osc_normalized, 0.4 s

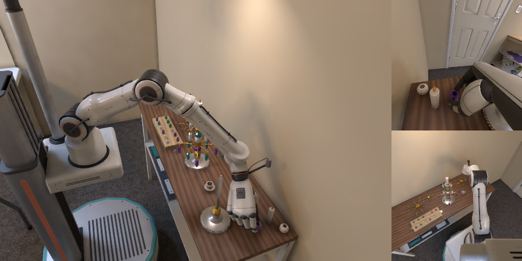R 637 -479 26, 33 -22 -92, -56 -83 0, 13, tips 22 42 176, 22 92 178, 9 62 102, -14 57 91, -30 56 81. Base. Camera 170 -952 945, 30 74 -60, 93 -36 3

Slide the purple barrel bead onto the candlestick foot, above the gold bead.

[0.000, 0.000, 0.047, 0.000, 0.000, 0.000, 1.00, 0.001, 0.018, -0.003, 0.005, -0.014, -0.003, 0.001, 0.004, -0.032, 0.001, 0.002, -0.036, -0.001, 0.009, -0.025, 0.000, 0.000, 0.000]
